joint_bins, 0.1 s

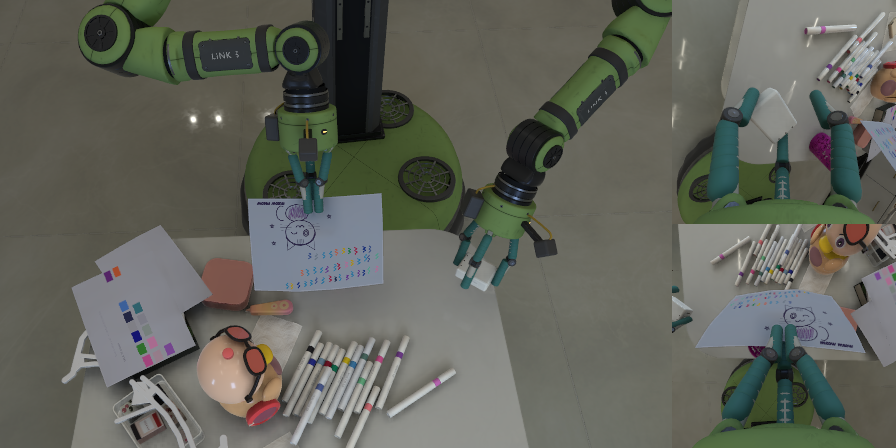R joints 39 42 -66 129 22 -93 -136, 449 -141 214, 54 -3 -84, 38 -88 27, 4. L joints 58 39 -96 88 49 -35 -65, 528 107 87, 39 -35 -85, 63 -57 53, 65. Torso joints 541. Camera 1025 -186 980, -57 8 -82, 14 99 0

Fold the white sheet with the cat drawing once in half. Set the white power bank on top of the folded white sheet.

135 113 128 112 139 124 122 17 125 132 133 128 121 124 141 137 128
